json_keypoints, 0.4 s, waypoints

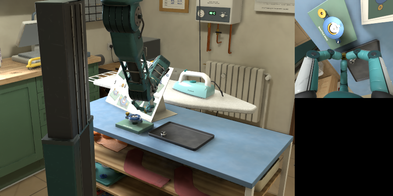R 97 426 103, 1 1 -100, 100 10 1, 13, tips 0 -14 136, 13 8 136, -13 7 136. Base. Camera 307 -1081 691, -13 94 -32, 99 14 1
{"arm": {"points": [95.9, 423.9, 222.6, 80.3, 424.0, 102.5, 113.2, 427.1, 102.8], "thumb": [0.0, -14.3, 136.0], "index": [13.3, 7.7, 136.3], "middle": [-12.9, 7.4, 136.4]}, "base": [0.0, 0.0, 0.000]}

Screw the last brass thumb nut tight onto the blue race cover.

{"arm": {"points": [62.8, 434.2, 199.8, 53.7, 431.5, 79.8, 72.8, 437.2, 79.8], "thumb": [0.0, -9.8, 132.5], "index": [5.8, 4.2, 131.3], "middle": [-5.9, 3.4, 131.4]}, "base": [-0.1, 0.0, 0.000]}
